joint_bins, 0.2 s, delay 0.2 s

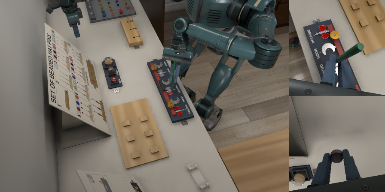R joints 110 46 -106 60 -77 95 -143, 564 -390 119, 1 0 -100, -41 -91 0, 24. L joints 103 30 -94 116 -112 100 -69, 471 125 101, 51 26 -82, 46 -89 0, 7. Torso joints 248. Base. Camera 1025 534 843, -43 -45 -78, -70 72 -3

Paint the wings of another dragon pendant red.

128 128 128 128 128 128 128 40 128 132 128 132 128 128 128 1 128 128 128 128
